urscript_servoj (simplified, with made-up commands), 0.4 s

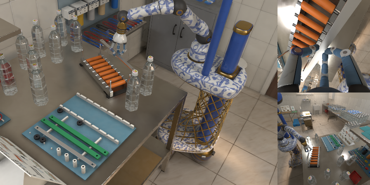R joints -62 42 -26 73 23 64 145, 451 433 158, 3 11 -99, -36 -93 -12, 12, tips 0 -22 146, 6 8 141, -6 8 141. Torso joints 577. Base. Camera -459 1693 1200, 37 -65 -66, -82 -56 9
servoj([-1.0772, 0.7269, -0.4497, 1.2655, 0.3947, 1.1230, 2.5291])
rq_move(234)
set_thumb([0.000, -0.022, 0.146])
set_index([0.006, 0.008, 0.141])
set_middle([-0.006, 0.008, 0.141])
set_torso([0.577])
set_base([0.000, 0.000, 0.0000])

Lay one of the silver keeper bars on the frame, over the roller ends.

servoj([-1.0743, 0.7372, -0.4381, 1.2890, 0.4187, 1.0473, 2.5217])
rq_move(255)
set_thumb([0.000, 0.001, 0.134])
set_index([-0.007, -0.004, 0.131])
set_middle([0.007, -0.004, 0.130])
